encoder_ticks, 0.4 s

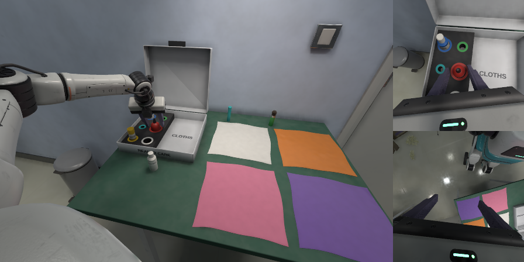R joints -10 146 44 79 146 -114 31, 345 -274 473, 0 0 -100, 0 100 0, 128. L joints 108 73 -122 80 -105 59 54, 538 604 63, 35 30 -89, 65 -76 0, 56. Torso joints 311. Base. Head 38 36. Camera 139 54 496, 64 50 -59, 61 -79 0
1935,3711,2553,2952,3708,752,2401,128,3280,2875,660,2960,858,2720,2666,56,311,0,0,2048,2480,2457

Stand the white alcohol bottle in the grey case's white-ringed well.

1935,3711,2553,2952,3708,752,2401,128,3330,2898,691,2996,853,2799,2653,56,311,0,0,2048,2478,2457
